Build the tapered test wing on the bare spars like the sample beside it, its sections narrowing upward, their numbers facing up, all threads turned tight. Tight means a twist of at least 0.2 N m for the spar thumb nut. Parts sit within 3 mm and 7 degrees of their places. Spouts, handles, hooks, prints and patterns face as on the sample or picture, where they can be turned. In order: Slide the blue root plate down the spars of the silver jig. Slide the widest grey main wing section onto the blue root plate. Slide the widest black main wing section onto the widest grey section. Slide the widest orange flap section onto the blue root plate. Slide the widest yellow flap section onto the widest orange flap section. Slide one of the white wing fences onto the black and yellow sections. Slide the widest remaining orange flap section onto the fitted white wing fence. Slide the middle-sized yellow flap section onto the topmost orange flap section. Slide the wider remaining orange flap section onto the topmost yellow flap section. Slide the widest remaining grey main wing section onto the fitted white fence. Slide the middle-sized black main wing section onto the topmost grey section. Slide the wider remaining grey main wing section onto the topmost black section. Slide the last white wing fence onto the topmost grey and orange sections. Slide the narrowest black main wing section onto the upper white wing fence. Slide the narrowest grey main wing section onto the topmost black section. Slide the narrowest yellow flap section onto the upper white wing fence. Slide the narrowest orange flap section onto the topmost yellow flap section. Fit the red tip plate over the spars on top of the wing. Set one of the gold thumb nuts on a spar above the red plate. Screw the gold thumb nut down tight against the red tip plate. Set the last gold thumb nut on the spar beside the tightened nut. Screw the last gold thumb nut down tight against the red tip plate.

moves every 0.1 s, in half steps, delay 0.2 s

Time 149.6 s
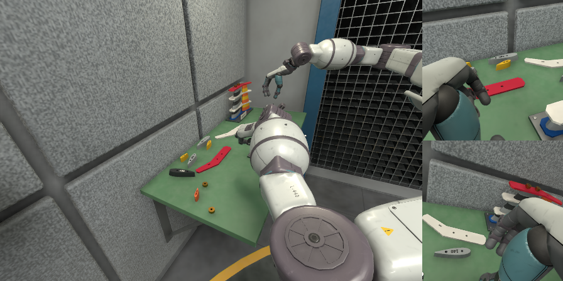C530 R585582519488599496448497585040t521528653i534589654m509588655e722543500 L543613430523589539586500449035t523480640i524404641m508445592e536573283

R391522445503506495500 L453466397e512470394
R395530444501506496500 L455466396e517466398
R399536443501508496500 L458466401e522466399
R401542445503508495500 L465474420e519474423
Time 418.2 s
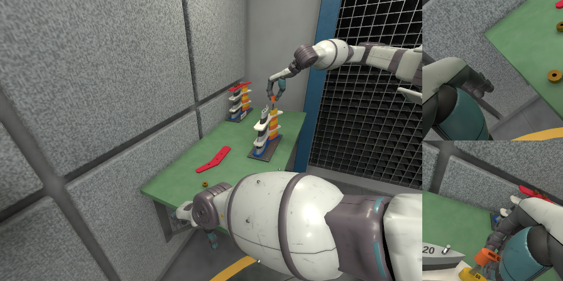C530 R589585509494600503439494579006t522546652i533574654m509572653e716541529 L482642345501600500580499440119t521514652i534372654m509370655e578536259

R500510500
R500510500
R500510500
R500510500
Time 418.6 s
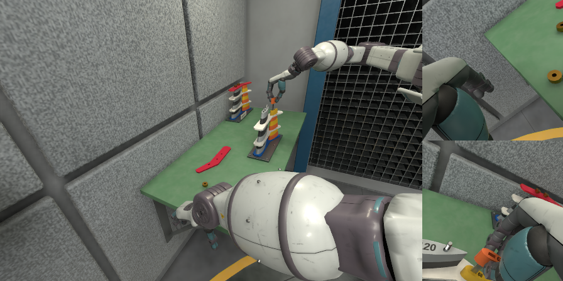C530 R589588509494600503439494579006t522546652i533574654m509572653e716541529 L483642345501600500580499440119t521514652i534372654m509370655e578536259

R500510500
R500510500
R500510500
R500512500t503531486i497483494m499483492
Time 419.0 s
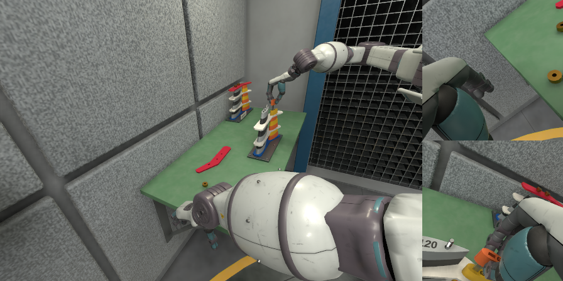C530 R589590509494600503439494579006t522546652i533574654m509572653e716541529 L482642345501600500580499440119t521514652i534372654m509370655e578536259

R500510500
R500506500
hold
hold
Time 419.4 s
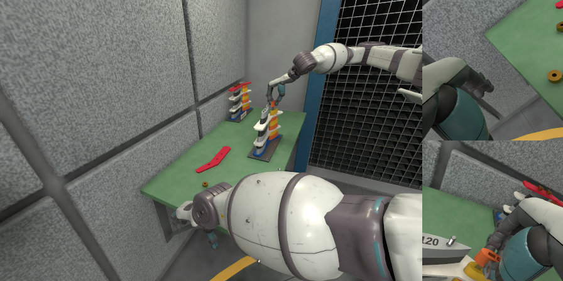C530 R589592509494600503439494579006t522546652i533574654m510571654e716540529 L482642345501600500580499440119t521514652i534372654m509370655e578536259

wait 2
R500510500e500508500
R500522500
R500526500
R500522500
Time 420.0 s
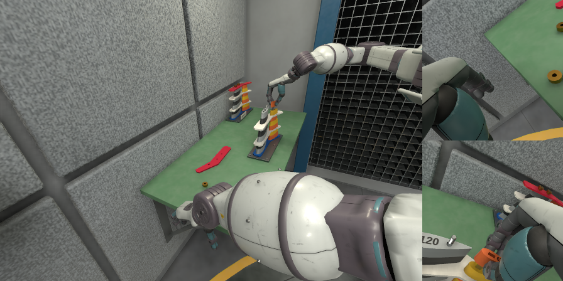C530 R589593509494600503439494579006t522546652i533574654m510571654e716541529 L482642345501600500580499440119t521514652i534372654m509370655e577536259

R502518500
hold
R500504502
hold
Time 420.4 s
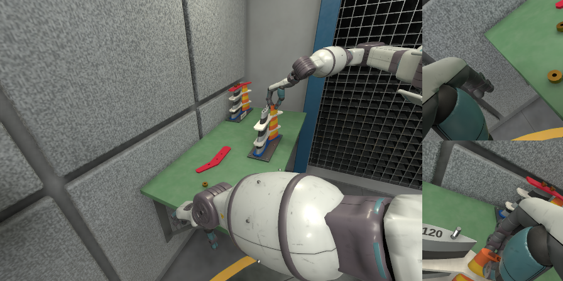C530 R589598509494600503439494579006t522546652i533574654m510571654e716541529 L483642345501600500580499440119t521514652i534372654m509370655e578536259

hold
R500504500
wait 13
R500500500
hold
hold
hold
R500500500
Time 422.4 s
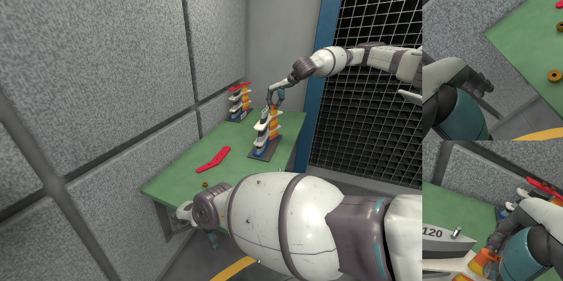C530 R589598509494600503439494579006t522546652i533574654m510571654e716541529 L483642345501600500580499440119t521514652i534372654m509370655e577536259

hold
Ri498484494m498483491
hold
Rt502522492i498489496m498487494
Rt500507498i499497499m499496498
Rt499500500i499500500m499500500
Rt500499500i500501500m500501500
Rm500501500
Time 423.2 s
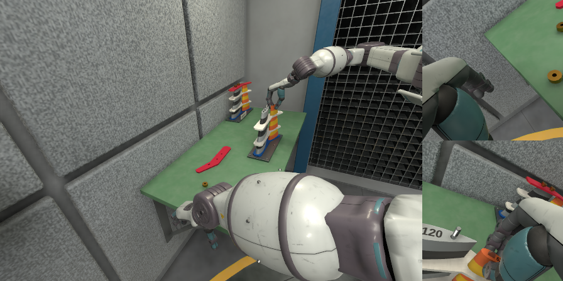C530 R589598509494600503439494579008t522544652i533574654m510572654e716541529 L482642345501600500580499440119t521514652i534372654m509370655e578536259

Rt500500499i500501500m500501500
Rt500498500i500503500m500503500
Rt500494500i500506500m500507500
Rt499492501m500507500
Rt499495501i500502500
Rm499501500
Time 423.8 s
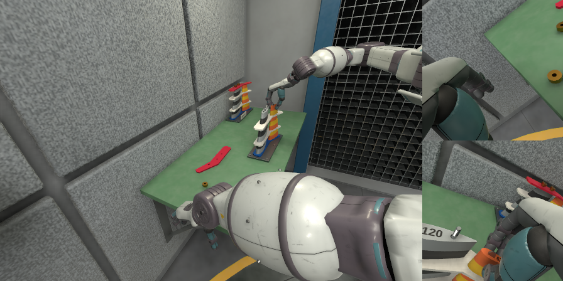C530 R589598509494600503439494579016t522541652i533578655m510576654e716541529 L482642345501600500580499440119t521514652i534372654m509370655e577536259

hold
hold
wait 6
R500488500
R500468500
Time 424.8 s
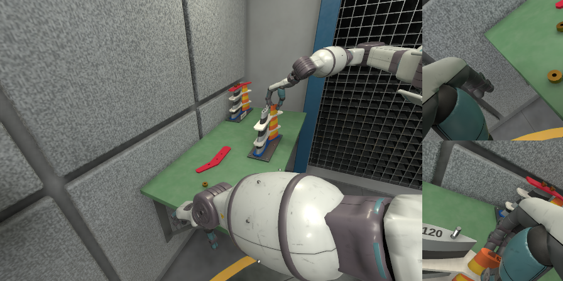C530 R589598509494600503439494579024t521536653i533580655m509580654e716541529 L482642345501600500580499440119t521514652i534372654m509370655e577536259

R498436500
R495408495
R472400478500498500500
R444408459500492498500
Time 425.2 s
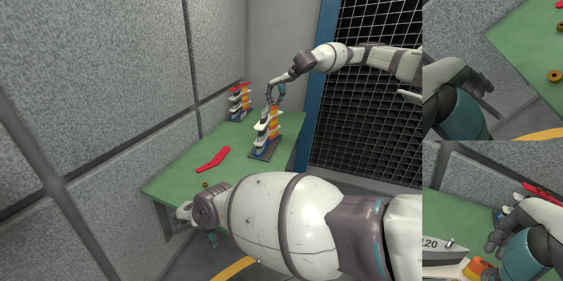C530 R589588509494600503439494579024t521536653i533580655m509580654e716541529 L482642345501600500580499440119t521514652i534372654m509370655e577536259

R422428444501476496500
R409442437501460496500
R408448431499448496500
R413448427497442497500
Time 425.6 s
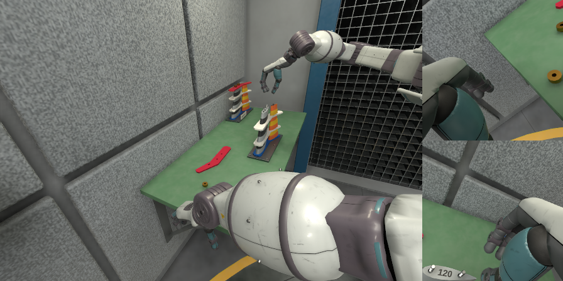C530 R577570499495600503430495571024t521536653i533580655m509580654e701540531 L482642345501600500580499440119t521514652i534372654m509370655e578536259

R417446424498440499500
R416446422500440498500e411484490 Le500500500
R417448420499440496500e403476486
R419448418500442498500
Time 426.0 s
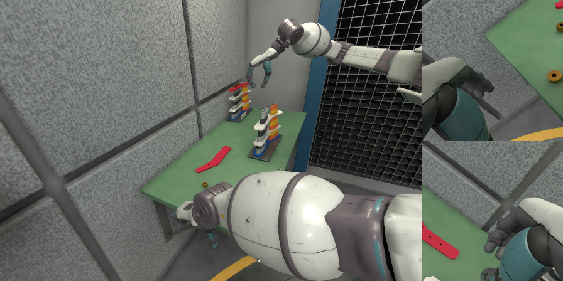C530 R558558484498600501406498535024t521536653i533580655m509580654e681539530 L483641345501600500580499440119t521514652i534372654m509370655e577536259

R426450412500446498500
R434450412500456498500
R448460427500474500500
R464472447
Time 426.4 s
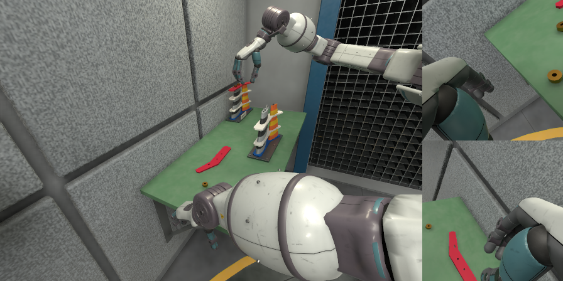C530 R541547465501600501400501494024t521536653i533580655m509580654e659534526 L482642345501600500580499440119t521514652i534372654m509370655e577536259

R480484470
R492492486
R499498496
hold
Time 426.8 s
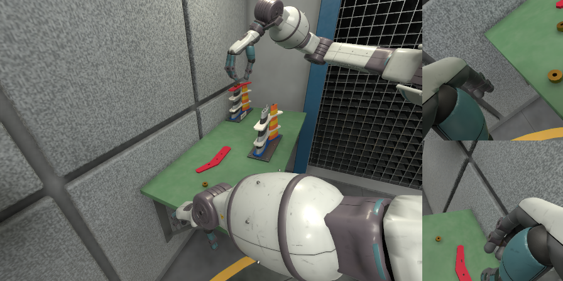C530 R534541455500600501401501487024t521536653i533580655m509580654e645531520 L482642345501600500580499440119t521514652i534372654m509370655e577536259

hold
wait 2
R500500500
B506497500
B515492500
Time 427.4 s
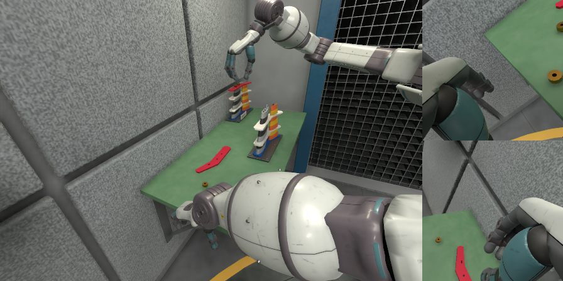C530 R534541455500600501401500487024t521536653i533580655m509580654e644531520 L482642345501600500580499440119t521514652i534372654m509370655e577536259

B522488500
B519489500
hold
hold
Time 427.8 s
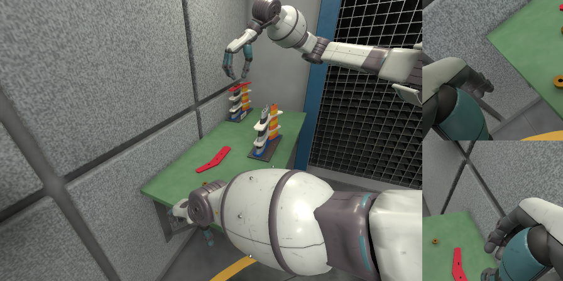C530 R530540457500600501401500487024t521536653i533580655m509580654e639531523 L478641347501600500580499440119t521514652i534372654m509370655e572536262

hold
hold
hold
hold
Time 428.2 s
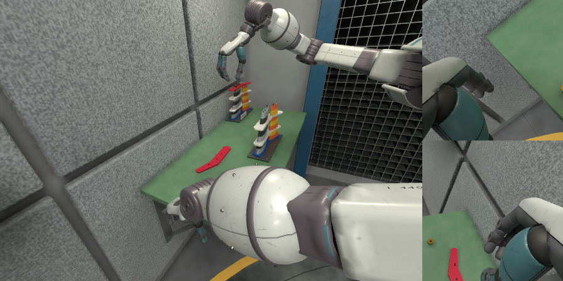C530 R527541460500600501401500487024t521536653i533580655m509580654e637531525 L475641349501600500580499440119t521514652i534372654m509370655e570536264

hold
hold
hold
hold
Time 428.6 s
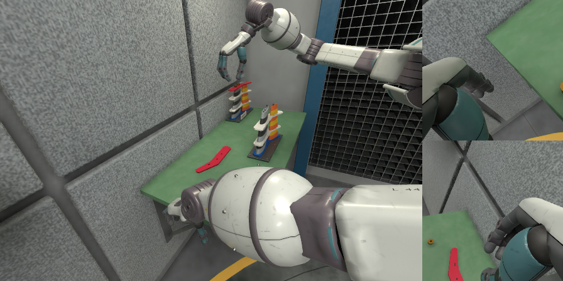C530 R526542460500600501401501487024t521536653i533580655m509580654e637531525 L475642350502600500580498440119t521514652i534372654m509370655e570536263

hold
hold
Rt500498501i500503501m500499500
Rt500487502i499516503m499489492
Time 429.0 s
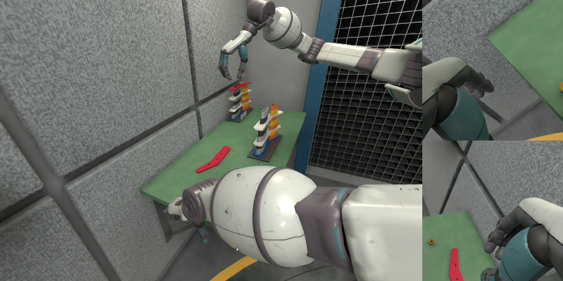C530 R527541459500600501401500487024t521536653i533580655m509580654e637531525 L475641349501600500580499440119t521514652i534372654m509370655e570536263

Rt500469502i497534502m498478471
Rt501461500i493538499m499474454
Rt501463497i494533496m500486451
Rt500477496i494518496
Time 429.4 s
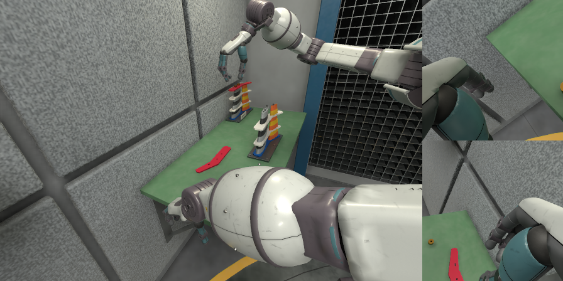C530 R527541459500600501401500487038t521524655i532596658m508568644e637531525 L475642349501600500580499440119t521514652i534372654m509370655e570536263

Rt500489497i494508497m501501485
Rm501501495
hold
Ri499503499
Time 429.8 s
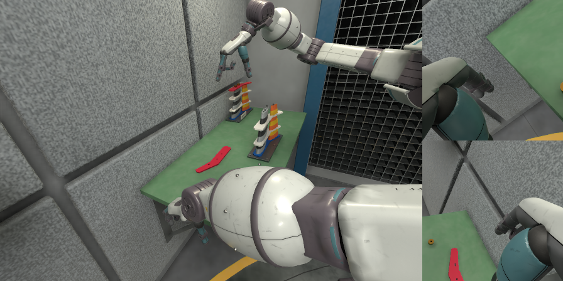C530 R527541460500600501401500487083t521488652i524629653m508554595e637531525 L475642349501600500580499440119t521514652i534372654m509370655e570536263

R500502500t500506501i500498500
R496514501500494500500t500509501i500495500
R493528504500484500500t500512501i500490501
R487554505500468500500t500511500i500490500
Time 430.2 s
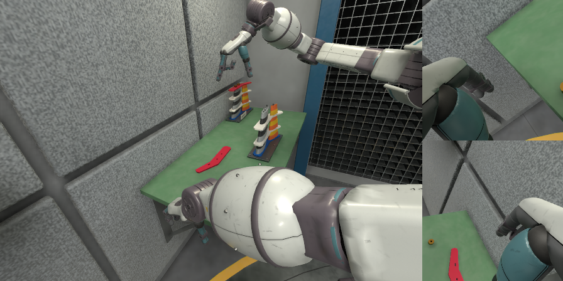C530 R527541459500600501401500487083t522488652i522627654m509555593e637531525 L475642349501600500580499440119t521514652i534372654m509370655e570536263

R482578509500454500500t500511500i500490500
R480594509498444500500t499511500i499489500
R477594508498438500500t500510499i500489498e498532500
R479592507498436499500t500511494i500489492e482528492
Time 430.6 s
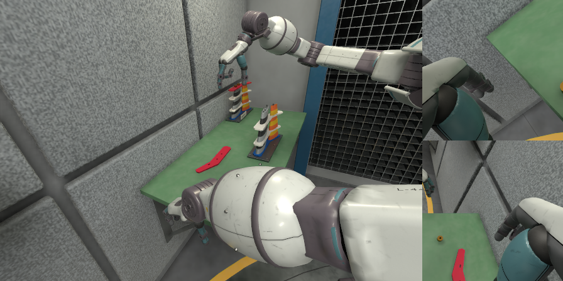C530 R524552460500600502406501465061t522502653i522613654m509555593e638536526 L475642349501600500580499440119t521514652i534372654m509370655e570536263

R479588505498436499500t502512486i501491489e467532486
R479586507498436500500t501505493i501496492e460532481
R481586507500436500500t500500497i501497493
R481582507500436500500t500501496
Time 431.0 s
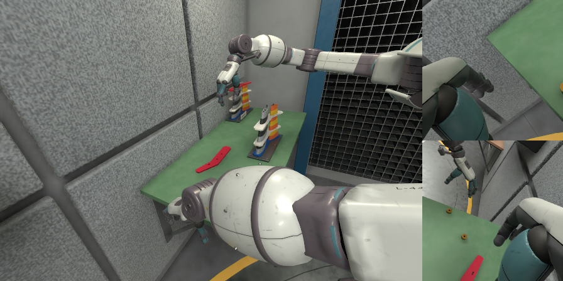C530 R520572462500600500432500426039t522517647i522598647m509555593e635543524 L475641349501600500580499440119t521514652i534372654m509370655e570536263

R481584505500436500500t501504492i501497494
R481582507500436500500t500502496i500500499
R483582504500436500500t500500499i500501501
R483582504502436500500e428522446
